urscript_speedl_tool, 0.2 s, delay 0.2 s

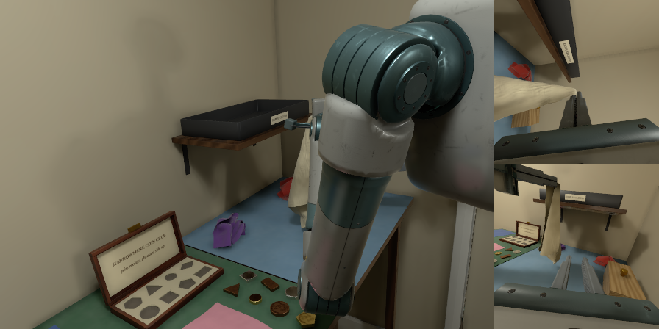R 402 389 1112, -93 18 32, 32 1 95, 26. L 195 195 1064, 10 4 99, -1 -100 4, 2. Base. Camera 589, -2 30 95, 100 8 0

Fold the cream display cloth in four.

speedl(in_tool([0.000, 0.000, 0.000, 0.00, 0.00, 0.00]), a=5) # right
rq_move(203) # right
speedl(in_tool([-0.002, 0.003, -0.002, 0.00, 0.00, 0.00]), a=5) # left
rq_move(244) # left
set_base([0.000, 0.000, 0.00])
